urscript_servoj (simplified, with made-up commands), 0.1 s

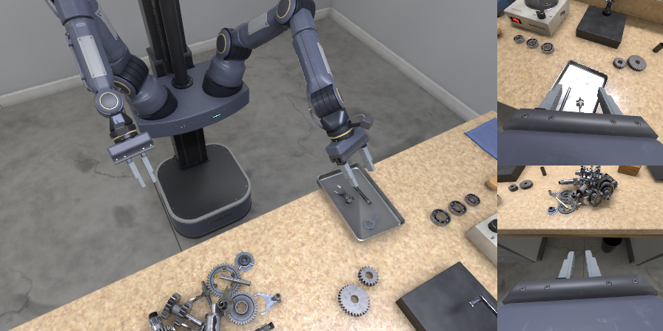R joints -43 10 -55 123 69 6 90, 503 -270 1032, 74 7 -67, 10 -99 0, 20. L joints 2 46 10 65 115 -38 52, 751 256 1034, 69 19 -70, 27 -96 0, 68. Torso joints 513. Camera 1084 -262 1753, -55 28 -79, 46 89 0
right: servoj([-0.7461, 0.1748, -0.9682, 2.1422, 1.2093, 0.1027, 1.5675])
right: rq_move(208)
left: servoj([0.0302, 0.8107, 0.1741, 1.1277, 2.0144, -0.6559, 0.9131])
left: rq_move(97)
set_torso([0.513])

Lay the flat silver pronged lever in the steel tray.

halt
